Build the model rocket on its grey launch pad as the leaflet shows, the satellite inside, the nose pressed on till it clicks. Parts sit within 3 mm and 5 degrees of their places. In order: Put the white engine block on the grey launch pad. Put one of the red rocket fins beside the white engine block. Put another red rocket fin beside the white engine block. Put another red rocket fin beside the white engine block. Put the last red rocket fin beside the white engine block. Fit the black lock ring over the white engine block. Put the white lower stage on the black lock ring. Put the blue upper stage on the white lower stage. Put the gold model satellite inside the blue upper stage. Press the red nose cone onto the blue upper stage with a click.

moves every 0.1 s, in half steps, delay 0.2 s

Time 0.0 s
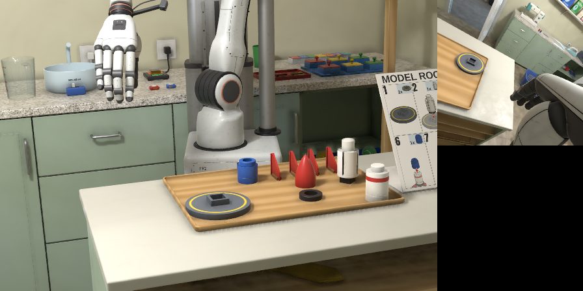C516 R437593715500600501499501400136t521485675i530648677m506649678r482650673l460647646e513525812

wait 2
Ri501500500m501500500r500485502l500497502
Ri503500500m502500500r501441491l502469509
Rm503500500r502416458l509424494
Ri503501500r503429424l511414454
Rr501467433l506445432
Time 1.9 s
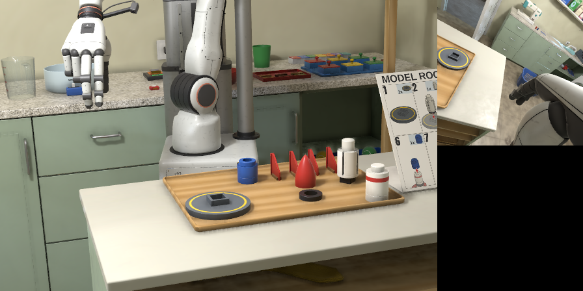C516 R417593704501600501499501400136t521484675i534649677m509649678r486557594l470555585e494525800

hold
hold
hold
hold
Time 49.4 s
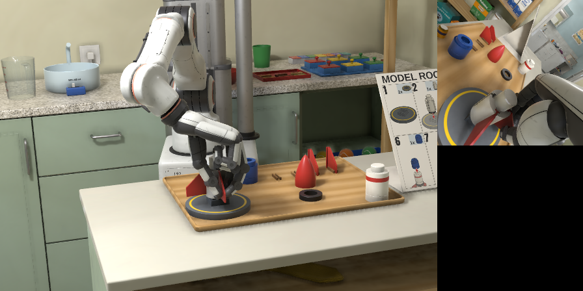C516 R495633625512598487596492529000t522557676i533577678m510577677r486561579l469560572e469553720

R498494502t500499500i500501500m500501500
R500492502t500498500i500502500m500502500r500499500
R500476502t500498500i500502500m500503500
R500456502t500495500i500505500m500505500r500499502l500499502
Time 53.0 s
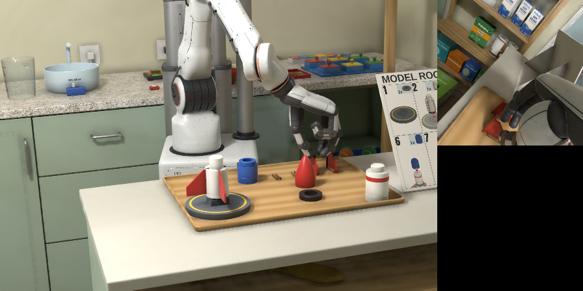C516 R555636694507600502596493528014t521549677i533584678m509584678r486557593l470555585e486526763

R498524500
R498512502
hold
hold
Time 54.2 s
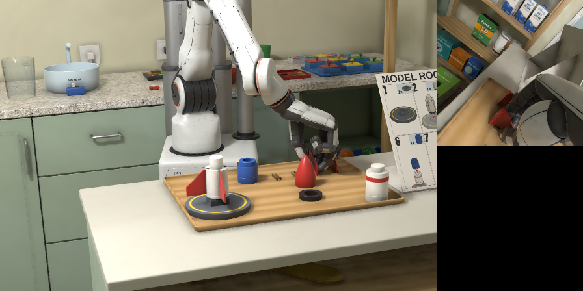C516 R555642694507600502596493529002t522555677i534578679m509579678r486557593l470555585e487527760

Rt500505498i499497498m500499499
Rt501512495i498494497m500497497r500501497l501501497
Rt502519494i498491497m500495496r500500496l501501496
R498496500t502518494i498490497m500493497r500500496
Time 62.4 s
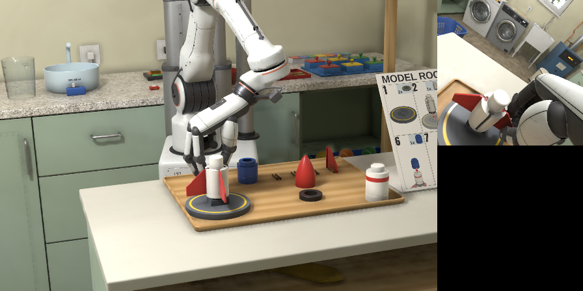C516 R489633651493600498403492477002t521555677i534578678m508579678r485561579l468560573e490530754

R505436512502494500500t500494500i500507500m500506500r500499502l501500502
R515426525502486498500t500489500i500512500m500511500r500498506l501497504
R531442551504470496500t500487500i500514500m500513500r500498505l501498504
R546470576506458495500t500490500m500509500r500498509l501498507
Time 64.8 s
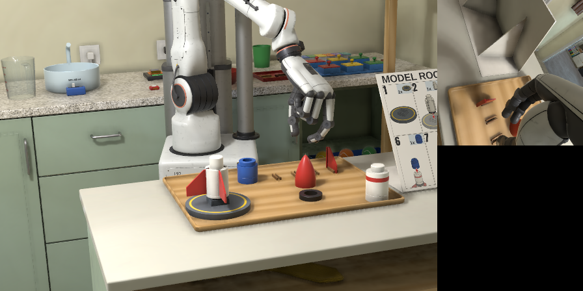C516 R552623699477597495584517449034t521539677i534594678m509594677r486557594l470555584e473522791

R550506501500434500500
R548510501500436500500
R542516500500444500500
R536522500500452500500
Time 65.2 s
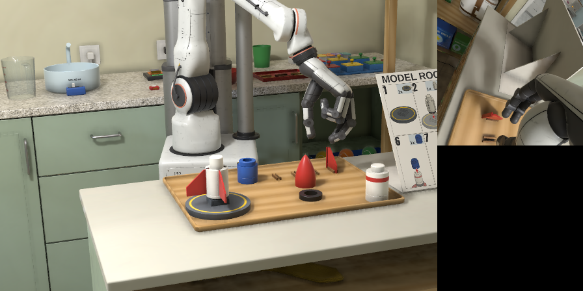C516 R563624699480597483598520496034t521539677i534594678m509594677r486557594l470555584e481523781

R524530500500466500500
R514536499500480500500
R504526500
R500508500
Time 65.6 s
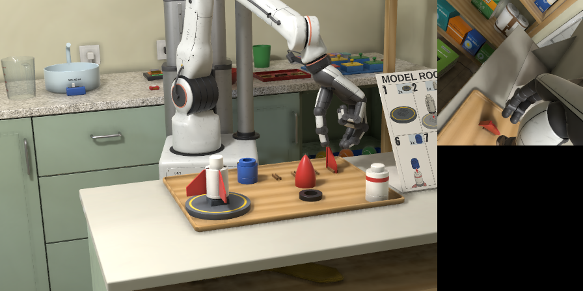C516 R570631699484596478595521523034t521539677i534594678m509594677r486557594l470555584e487524774

hold
hold
R496514498
R496530496500502500500
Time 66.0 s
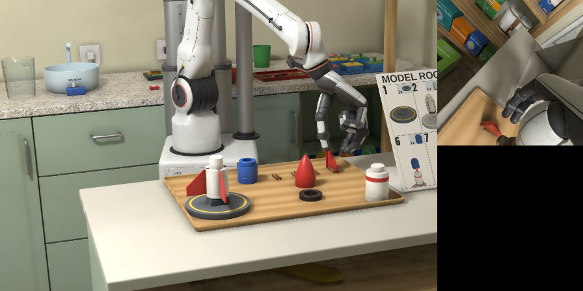C516 R570632699484596478595521523034t521539677i534594678m509594677r486557594l470555584e487524774

R496540496500504500500
R498538498
R498534500
R498526500
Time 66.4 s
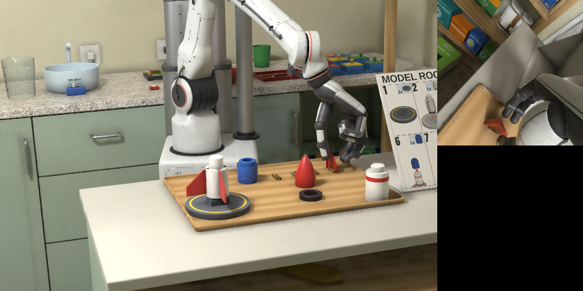C516 R569640698484596479595521522034t521539677i534594678m509594677r486557594l470555584e489525771

R498512500
R496510500
hold
Ri500504501
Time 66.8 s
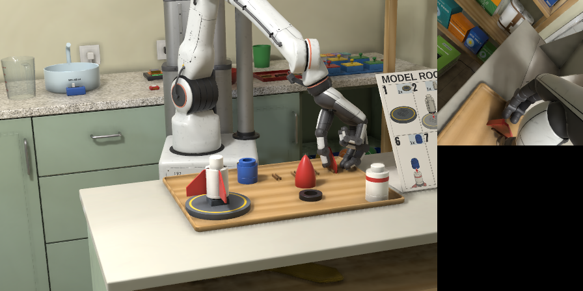C516 R570642698485596479596520522033t521539677i533592677m509594677r486557594l470555584e490525770

Rt501507501i498500501m498496501
Ri499498500m498494499
R494508499t501508500m498494498
Rm498493497
Rm499494498
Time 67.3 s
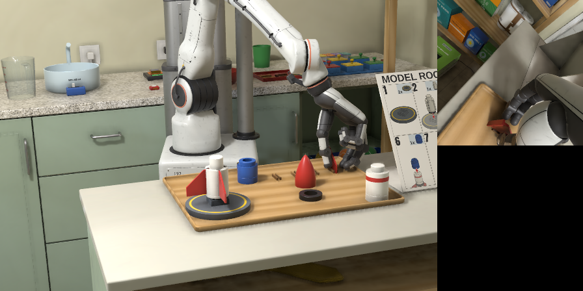C516 R570643698485597479596520522022t522546677i532589677m507589677r486557594l470555584e490525770

Rm499495499
Rt500501500m500495499
Rm500495499
Rt500502500m500495499
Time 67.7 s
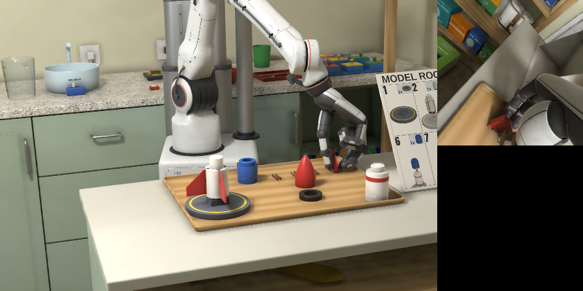C516 R570643698485597479596520522017t522547677i532589677m506582675r486557594l470555584e490525770

Rt500502499m500495498
Rt499503499m500494498
Rm500494498
Rm500495498
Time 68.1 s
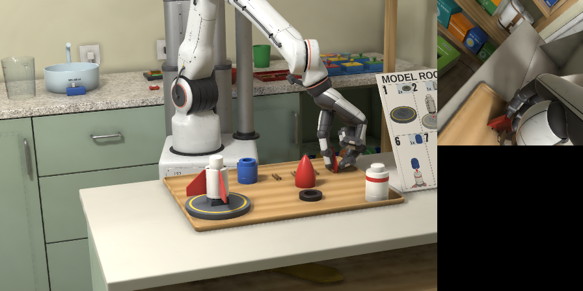C516 R570643698485597479596520522012t522548677i532589677m506575673r486557594l470555584e490525770

Rm500495498
Rm501495498
Rt499503499m501495498
Rm501495498
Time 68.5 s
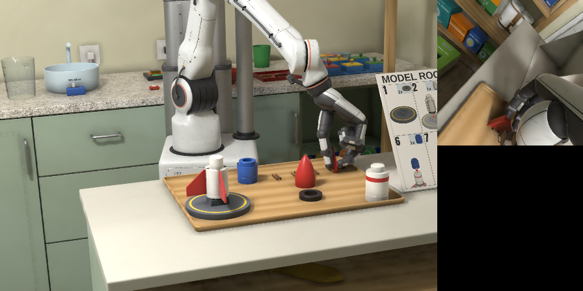C516 R570643698485597479596520522010t522548677i532589677m506570671r486557594l470555584e490525770

Rt499504499m500494497
Rt499505499
R496504500t499506499m500495497
R496500500
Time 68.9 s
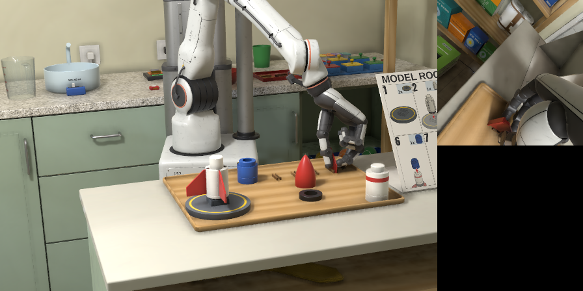C516 R570643698485596479596520522010t521547677i532589677m506568671r486557594l470555584e490525770

R496496500
Rt499502499m500501500
R498496500500500500500t499502499
Rm499501499
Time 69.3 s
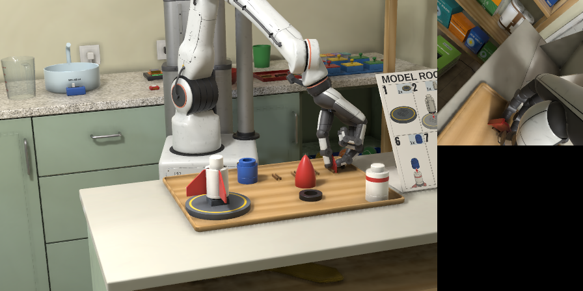C516 R569642698484596478595521522010t521548677i532589677m507568671r486557594l470555584e490525770

R498498500t499503499m499499499
Ri499497500m500498498
Rt500503499i498494498m501496498
Rt500503500i498493499m501495499
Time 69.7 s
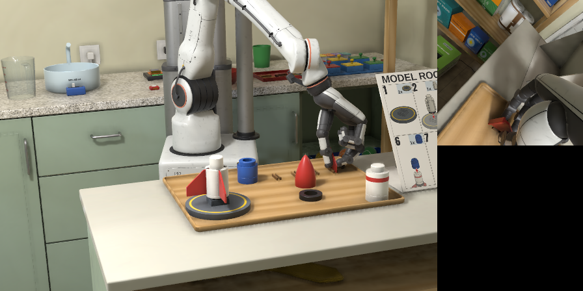C516 R569642698484596479595520522010t521548677i532589677m506570670r486557594l470555584e490525770

Ri499493498m501496500
Rt500504500i500494499
Ri500493498
Ri499494498
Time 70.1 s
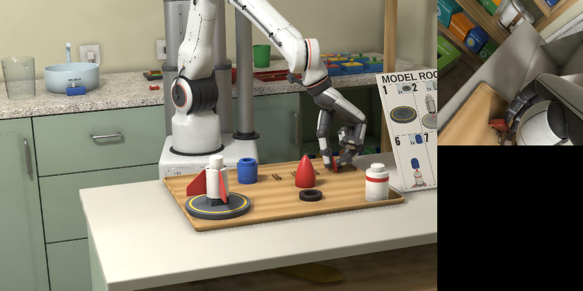C516 R569642698484596479595521522006t521547677i530580675m507568671r486557594l470555584e490525770

hold
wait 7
Rt500501499i500494499m499501499
Ri500494498m499502499
Rt500500498i500494498
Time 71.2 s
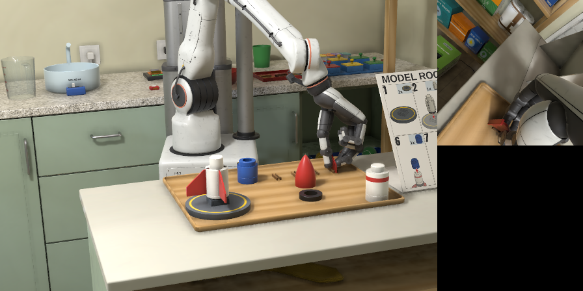C516 R569642698484596479595521522002t521547678i529574673m507568671r486557594l470555584e490525770

Ri499493496
Rt501501499i499493496m500498499
Rt501504500i499493496m500498500
hold
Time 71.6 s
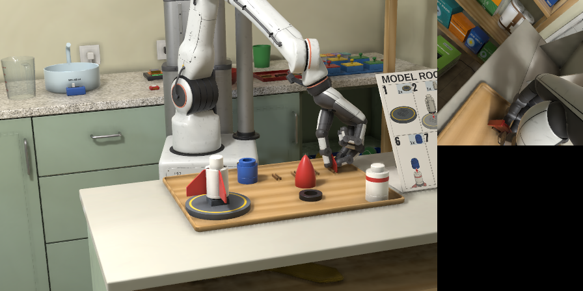C516 R569642698484596479595520522002t521546676i529567671m506570670r486557594l470555584e490525770

hold
hold
hold
R498482500
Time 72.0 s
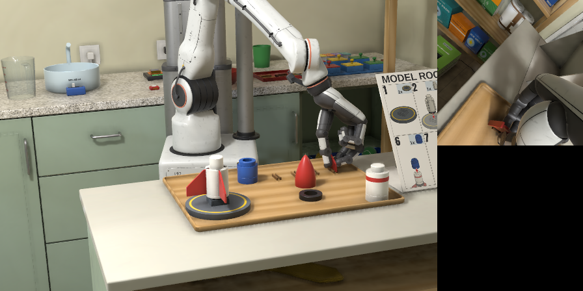C516 R569642698484596479595520522000t521546677i528566670m506568670r486557594l470555584e490525770

R498466500
R498456502
R498460502i500497500m501500500
R498474500t502506500
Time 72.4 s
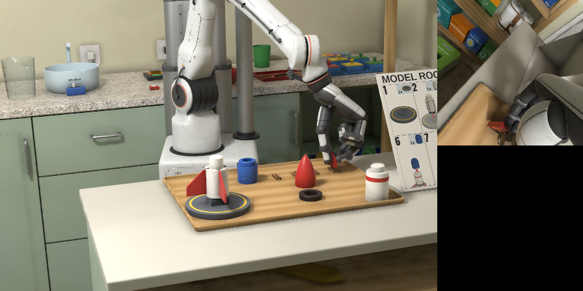C516 R569638698484596478595520522000t521546677i528565670m506568670r486557594l470555584e488524772

R498490500t502507500
Ri500495498m500499499
Rt502507499i500495497m499498499
R496498500500502500500m500497498
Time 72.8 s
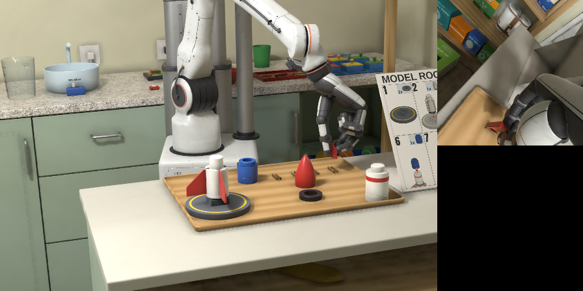C516 R569633698484596479595520522000t521546678i529566671m507569671r486557594l470555584e488524773

R483494494500516500500
R469488487500534500500
R456482480500550500500
R447480475502560500500
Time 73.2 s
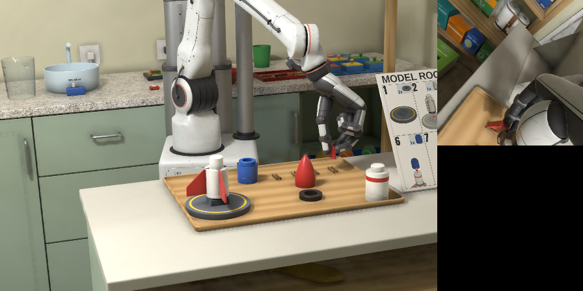C516 R567633697482596480597521513000t522546678i529566671m507568670r486557594l470555584e486523775

R443478474502564500500
R441478474500568500500
R445478471498568500500
R447480471498568502500
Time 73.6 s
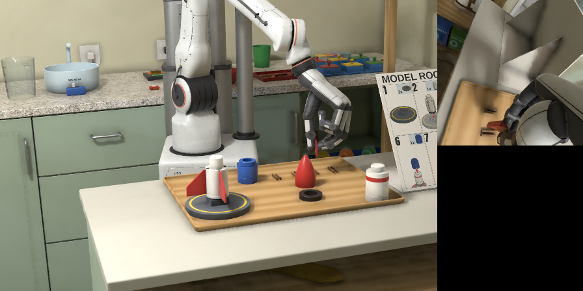C516 R555629692476597492593520469000t522546678i529566671m507568670r486557594l470555584e480522782

R449482471500568502500
R453482473500568502500
R455482470500568502500
R457482470498568502500
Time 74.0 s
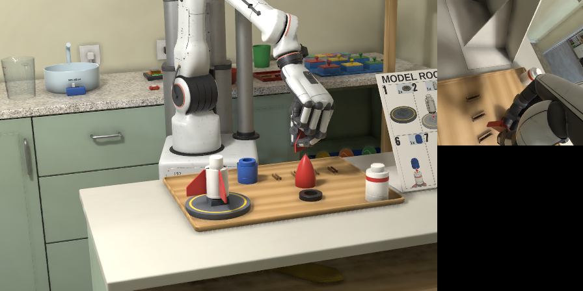C516 R544625686476597505565520427000t522546678i529566671m507568670r486557594l470555584e478522784

R459484470498568502500
R459484472500568502500
R461486474500566504500
R463488472500568504500
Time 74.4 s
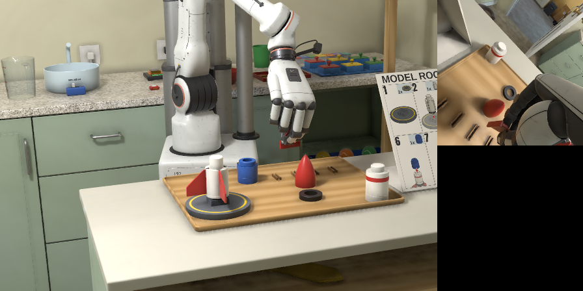C516 R536621680483597517519520404000t522546678i529566671m507568670r486557594l470555584e479522782

R465488471500568502500
R465488473500568502500
R469488475500566502500
R469488475502568502500
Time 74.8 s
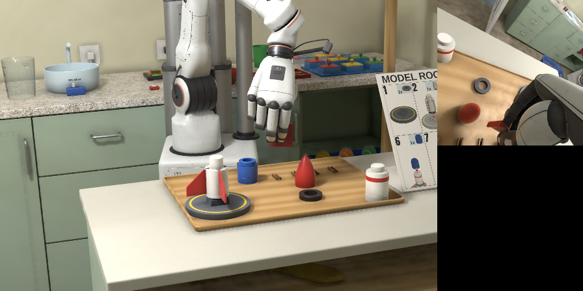C516 R528618674494597523469520407000t522546678i529566671m507568670r486557594l470555584e484523775

R469490475502568502500
R471490475502566502500
R474490477502566502500
R476490476502568502500
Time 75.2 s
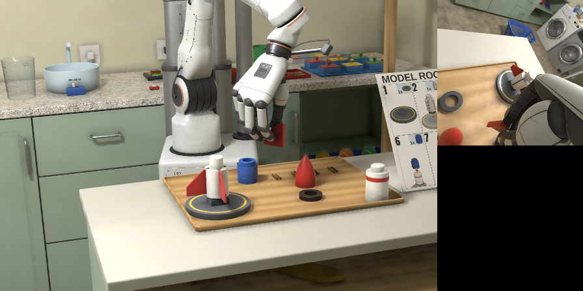C516 R523616669507597523427521435000t522546678i529566671m507568670r486557594l470555584e488526766

R476492476502568502500
R478492476502568502500
R478492478502566500500
R478492480502566500500
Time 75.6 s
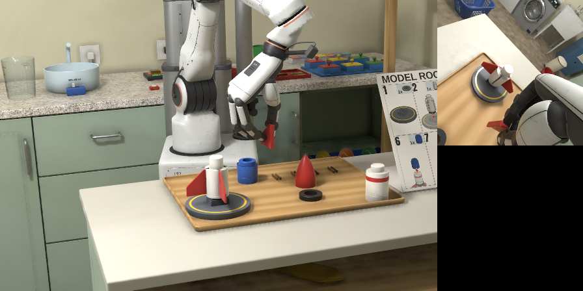C516 R518614663517597517404520480000t522546678i529566671m507568670r486557594l470555584e492530754

R478490478502568500500
R480490478502568500500
R480492480502568500500
R480492480502566498500
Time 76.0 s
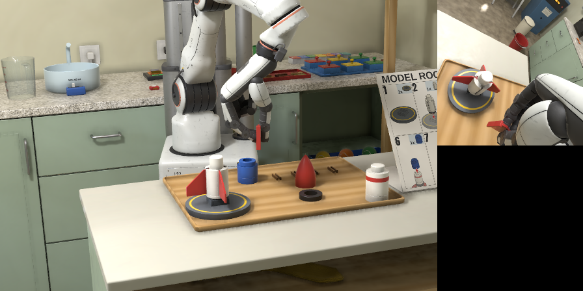C516 R514612657523597506407520531000t522546678i529566671m507568670r486557594l470555584e493536743

R480492478500568498500
R482494480500568500500
R482496480502564500500
R482500480500562498500
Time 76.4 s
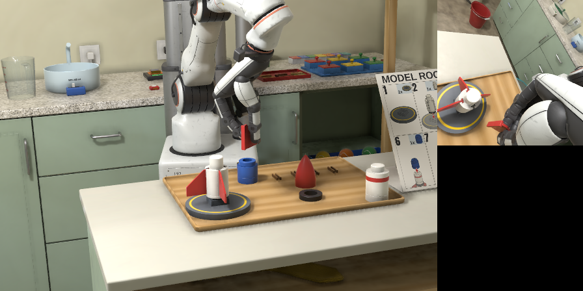C516 R509610651522597493435520573000t522546678i529566671m507568670r486557594l470555584e491542733

R484506481500556498500
R486510485500548498500
R491520489500532498500
R493526495500518498500
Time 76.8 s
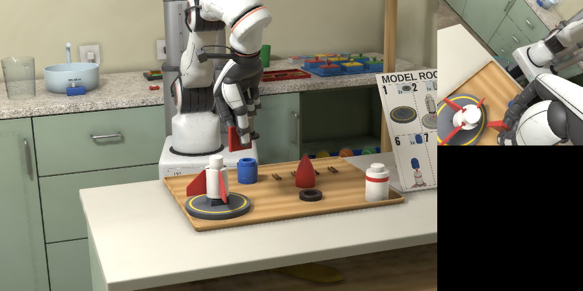C516 R506611646517597485474519595000t522546678i529566671m507568670r486557594l470555584e488546727

R496518498498508498500
hold
hold
hold
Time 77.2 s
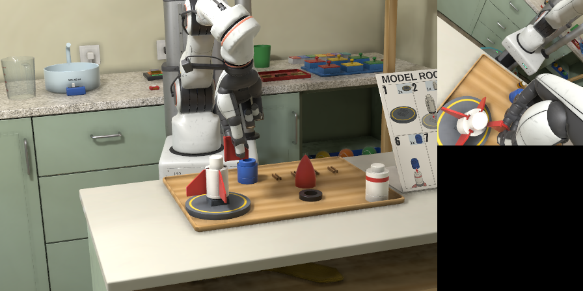C516 R505616644515597482487520597000t522546678i529566671m507568670r486557594l470555584e487547727

R498502498500496500500
R495504494498496500500
R493504495
R494504501498498498500
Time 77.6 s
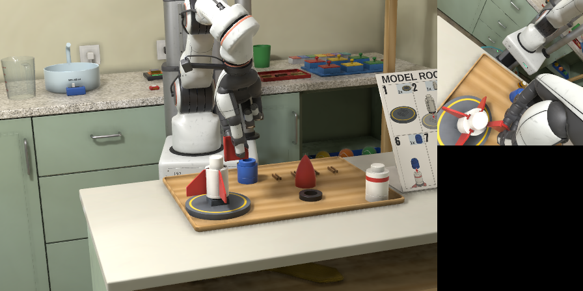C516 R505616644515597482485520597000t522546678i529566671m507568670r486557594l470555584e487547726

R496504502
R498504504500500500500
R498504504
R499506506
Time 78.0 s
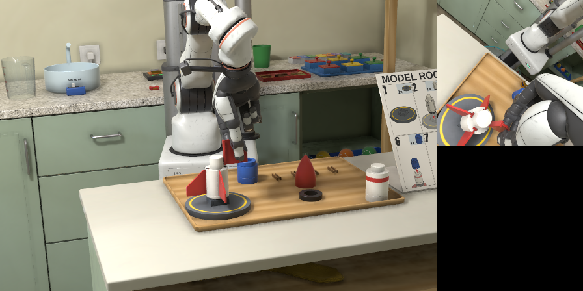C516 R504617643516597481484521596000t522546678i529566671m507568670r486557594l470555584e487547726

R498504504
R498502502
R498504500
R498504500
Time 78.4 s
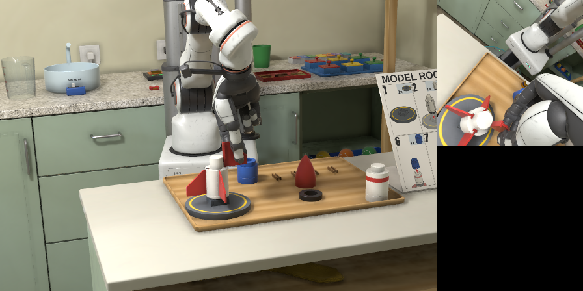C516 R504618644516597481484521597000t522546678i529566671m507568670r486557594l470555584e487546727

R498502502
hold
hold
hold
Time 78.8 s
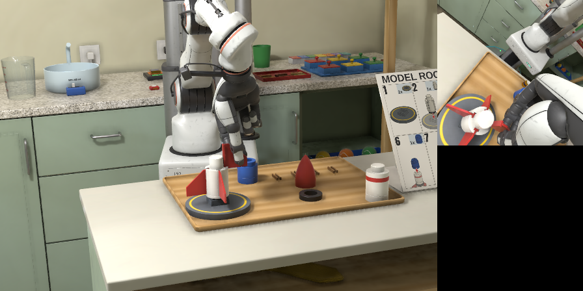C516 R504619644516597481484521597000t522546678i529566671m507568670r486557594l470555584e487546727

R500512502
R500526502
R498534502
R498534500
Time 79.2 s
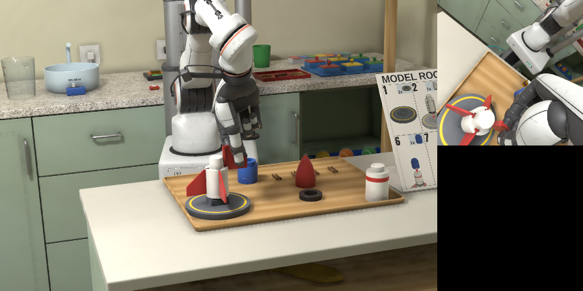C516 R504623644516597482484521597000t522546678i529566671m507568670r486557594l470555584e487547726

R498534502
R498532502
R498524502
R498518502
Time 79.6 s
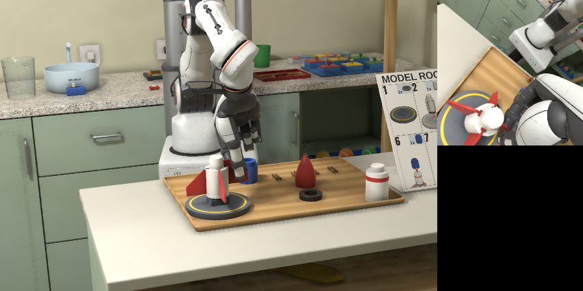C516 R504631644516597482484521597000t522546678i529566671m507568670r486557594l470555584e487547726

R498508502
hold
hold
R498498502
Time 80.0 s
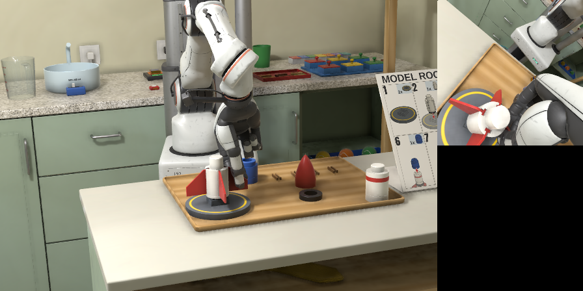C516 R504633644516597481484521597000t522546678i529566671m507568670r486557594l470555584e487548726

Rt501501499i500499499m499500500
Rt500501500m499500500
R498496502t500499500i500501500m500501500
R498494502
R500492502t500499500i500502500m501502500
R504480502500496500500t500498499i500502500m500503500
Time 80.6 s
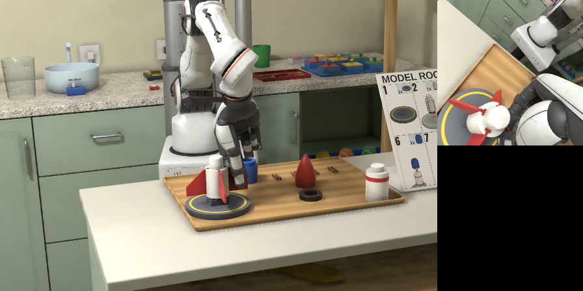C516 R504633644516597481484521597002t522545678i529567671m506569670r486557594l470555584e487547726

R510466503500488502500t500494499i500508502m500508502
R524468504502472504500t500492499i502520505m501518505
R539482506505456506500t500489499i503528506m501524506
R549496505505446508500t500487499i503529504m501526505
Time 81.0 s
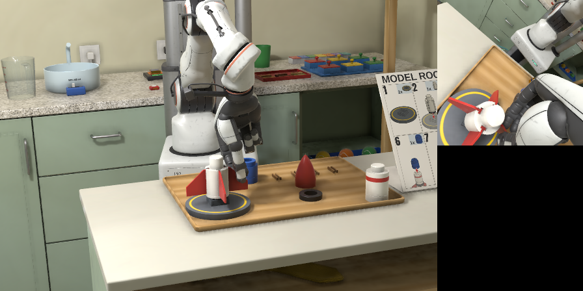C516 R506628644517597483478521595011t522541678i529573672m507575671r486557594l470555584e489548726

R555504507505440510500t500486499i503525502m501523503
R557508508505438510500t500490500i502514501
R557508508503438510500t500495500i501505500
R555508509501440510500
